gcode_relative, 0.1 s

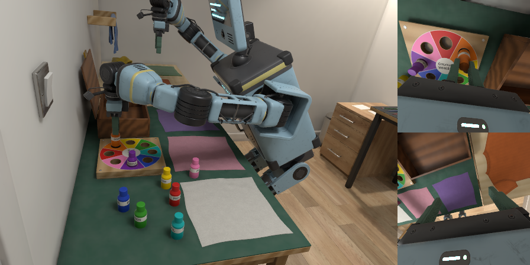R 468 -249 321, 0 0 -100, 0 -100 0, 110. L 632 151 94, 0 1 -100, -1 -100 -1, 21. Base. Camera 547 1063 551, -21 -87 -44, -98 19 11

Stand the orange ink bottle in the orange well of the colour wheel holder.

T2 G91 G1 X0.1 Y-0.1 Z-2.4 A0.0 B0.0 C0.0 S14.9
